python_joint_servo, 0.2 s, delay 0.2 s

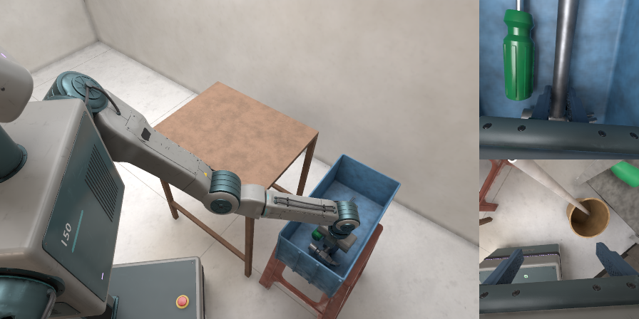R joints 6 0 108 0 -114 0, 474 -240 566, 0 0 -100, 0 -100 0, 110. L joints 45 -11 34 -8 -79 49, 715 101 484, 0 0 -100, 64 -77 0, 22. Torso joints 553. Camera 373 -318 1486, 6 64 -77, 99 -10 -1
right.servo_j([0.111, 0.000, 1.880, -0.001, -1.990, 0.000])
right.gripper.move(0.110)
left.servo_j([0.783, -0.193, 0.589, -0.135, -1.382, 0.860])
left.gripper.move(0.022)
torso.move(0.553)

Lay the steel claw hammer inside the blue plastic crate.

right.servo_j([0.110, 0.000, 1.882, -0.001, -1.990, 0.000])
left.servo_j([0.783, -0.193, 0.581, -0.137, -1.372, 0.861])
left.gripper.move(0.000)
